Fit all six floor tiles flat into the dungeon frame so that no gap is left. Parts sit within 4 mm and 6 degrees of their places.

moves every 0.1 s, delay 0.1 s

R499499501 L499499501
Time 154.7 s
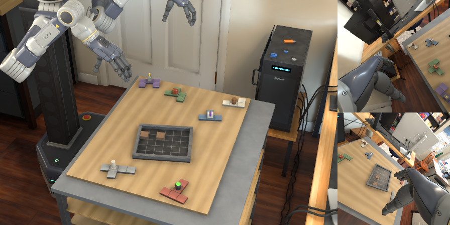C538 R452708571500600500596500471096t515488623i521606624m504606625r487607622l472604602e369708583 L509715676500600500404500529096t515512623i521394624m504394625r487393622l472396602e430716683

B499497504
B497489516
B495478532
B493467546
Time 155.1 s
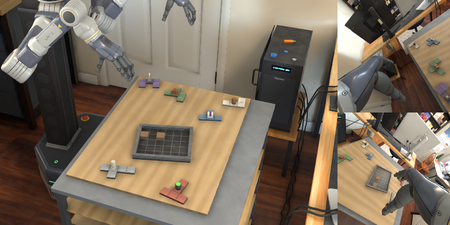C538 R455708571500600500597500475096t515488623i521606624m504606625r487607622l472604602e371708581 L508715678500600500403500526096t515512623i521394624m504394625r487393622l472396602e429716682

B491459557
L499500499 B490453565
B490451569
B490451569
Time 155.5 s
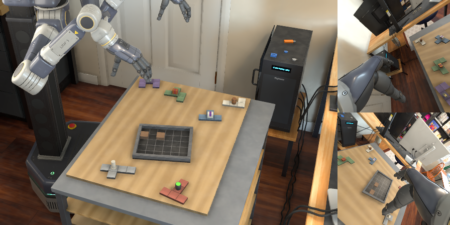C538 R469708567500600500600500492096t515488623i521606624m504606625r487607622l472604602e384708565 L503714682500600500400500508096t515512623i521394624m504394625r487393622l472396602e425716674

B490453566
B491458559
B493466548
B495476535
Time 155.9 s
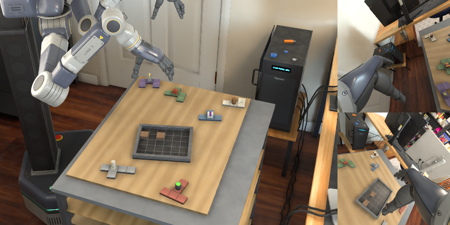C538 R485709568500600500600500510096t515488623i521606624m504606625r487607622l472604602e404708548 L498715687500600500400500490096t515512623i521394624m504394625r487393622l472396602e422716664

B497487520
hold
R498498503
hold
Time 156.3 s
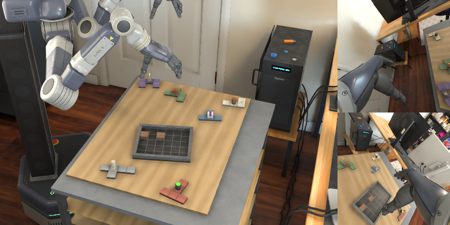C538 R491708569499600500599501517096t515488623i521606624m504606625r487607622l472604602e412708544 L496715689500600500401500484096t515512623i521394624m504394625r487393622l472396602e422716661

hold
hold
hold
hold
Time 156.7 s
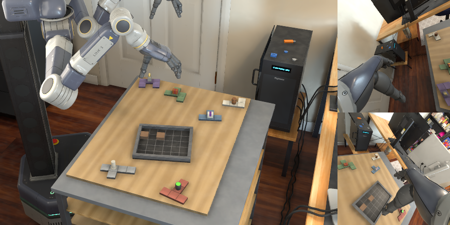C538 R491709569500600500599500516096t515488623i521606624m504606625r487607622l472604602e412708544 L496715688500600500401500484096t515512623i521394624m504394625r487393622l472396602e422716661

hold
R499497501 L499498501
R499492500e500493500 L499492500e500492500
R499486501e500487500 L499486500e500486500
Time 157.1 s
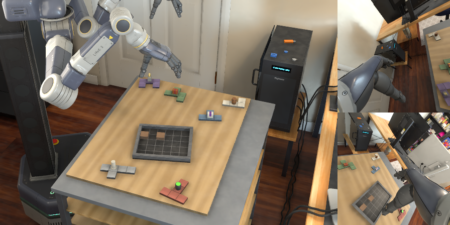C538 R491708569500600500599500516096t515488623i521606624m504606625r487607622l472604602e412708544 L496714689500600500401500484096t515512623i521394624m504394625r487393622l472396602e422716661

R498485501e500486500 L498485501e500485500
R498490501e500492500 L498491501e500491500
hold
hold
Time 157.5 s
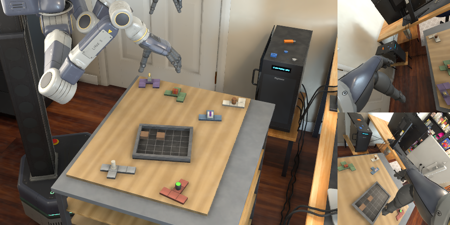C538 R491703569500600500599500516096t515488623i521606624m504606625r487607622l472604602e412703544 L496709688500600500401500484096t515512623i521394624m504394625r487393622l472396602e422711661

L499499501
hold
hold
Rm500498500
Ri498500500m500481499r500489501l500498501
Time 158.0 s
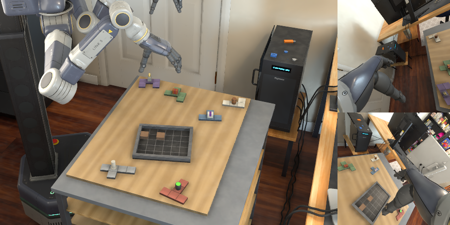C538 R491703569500600500599500516096t515488623i521606624m504606625r487607622l472604602e412703544 L496709688500600500401500484096t515512623i521394624m504394625r487393622l472396602e422711661

Ri496500500m500456485r500458494l502476507
Ri495500500m502445462r502437467l506446496
Rm502459456r503449447l507439468
Ri498500500m502482469r502476456l505461455
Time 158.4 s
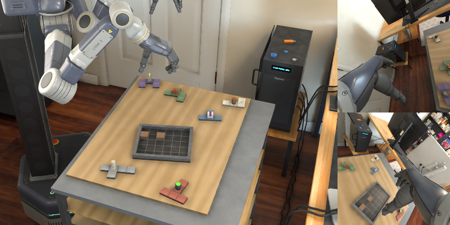C538 R491703569500600500599500516086t515488623i518605624m504573618r487577620l473589608e412703544 L496709688500600500401500484096t515512623i521394624m504394625r487393622l472396602e422711661

Rl501489465
Rm500499494r500500496l500501484
Rt500501500i500499500m500500495r500501496
R504503505t500509501i500491501r500501496l501500497
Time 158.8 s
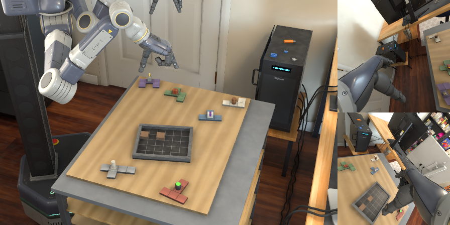C538 R491703569500600500599500516072t515488623i516605624m506544578r490539570l478539563e412703544 L496709688500600500401500484096t515512623i521394624m504394625r487393622l472396602e422711661

R513508511500501500500t500513501i500489501
R523513517500502500500t500515501i500485501
R530517522500503500500t500513500i500486500l500500499
R535522526500503499500t500513500i500487500e525504509
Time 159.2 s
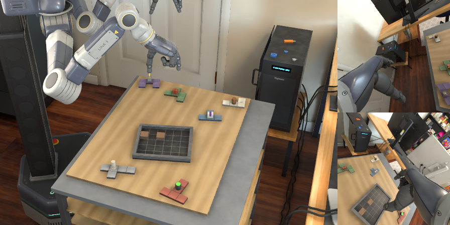C538 R497706573499600500599501515053t515500624i516593625m506544574r490540566l479539560e416704545 L496709688500600500401500484096t515512623i521394624m504394625r487393622l472396602e422711661

R540526530500504499500t500514500i500488500
R543528532500504499500t500506500i500495500
R544529533499504499500t501519497i501482497m500500498r500501498l500500498
R544530532499504499500t500502500i500497500m501500500r500501500l501500500e534504520
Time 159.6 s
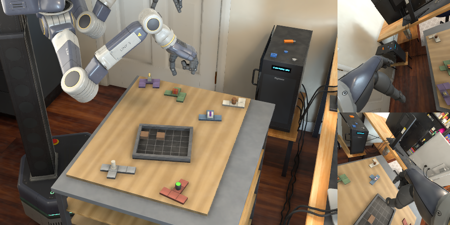C538 R514718585499600501600501510031t515515624i516578625m506544574r490540566l479539560e430706550 L496709688500600500401500484096t515512623i521394624m504394625r487393622l472396602e421711661

R544530532500504499500t499501500m500500501r500500501l500500501e534503523
R543531531500504499500t499495501i499505501m500500501e533505526
R543532531500504499500e532505529
R543533531500504499500e530505532
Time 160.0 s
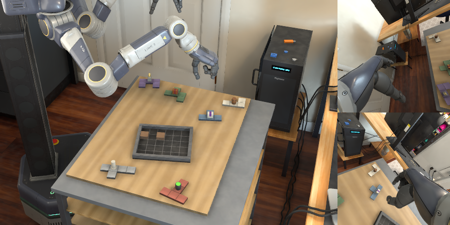C538 R534732598499600500600501504025t515519624i516574625m506544574r490540566l478539560e445708560 L496709688500600500401500484096t515512623i521394624m504394625r487393622l472396602e421711661

R542535531500503499500e530504536
R539536528500503498500e527505537
R535536525500504498500e523504537
R528534521
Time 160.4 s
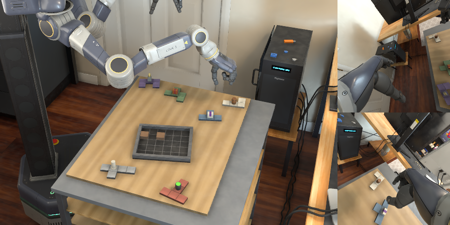C538 R551745610499600500600501500025t515519624i515574625m506544574r490540567l478539560e458709575 L496709688500600500401500484096t515512623i521394624m504394625r487393622l472396602e421711660

R521531516499502499500
R513526510
R507520506500501499500
R503512502
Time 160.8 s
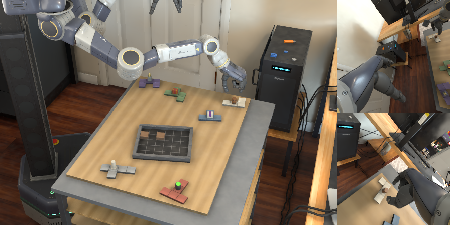C538 R563762618499600500600501496025t515519624i515574625m506544574r490540567l478539560e465711588 L496709689500600500401500484096t515512623i521394624m504394625r487393622l472396602e421711660

R500504500
hold
hold
hold
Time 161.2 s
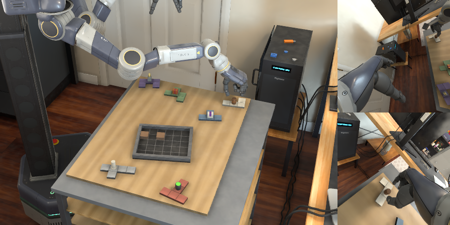C538 R564765619500600500600500495025t515519624i515574625m506544574r490540567l478539560e465712590 L496709688500600500401500484096t515512623i521394624m504394625r487393622l472396602e421711660

hold
hold
R498498502
hold
R498498501
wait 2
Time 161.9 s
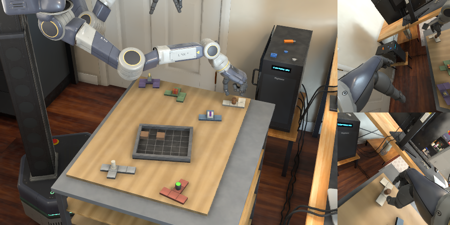C538 R564765619500600500600500495025t515519624i515574625m506544574r490540567l478539560e465712590 L496709688500600500401500484096t515512623i521394624m504394625r487393622l472396602e421711660

R499505500t500505500i500496500
R499510499
R498513500t500505500
R499512500500501499500t500504500i500496500
